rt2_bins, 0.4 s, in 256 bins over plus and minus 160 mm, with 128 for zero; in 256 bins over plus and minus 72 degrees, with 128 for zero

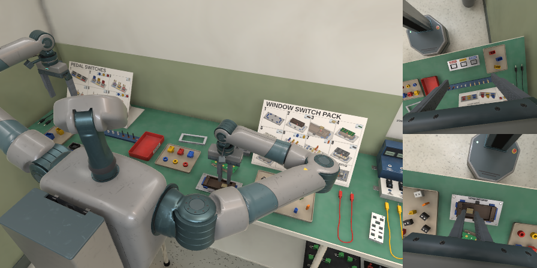R 475 -163 60, 0 0 -100, -6 100 0, 26. L 436 588 300, 0 0 -100, 0 100 0, 128. Base. Camera -295 -442 992, 69 34 -64, 42 -91 -3

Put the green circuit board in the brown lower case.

0 177 154 134 128 128 114 203 128 128 128 128 128 128 0 128 128 128
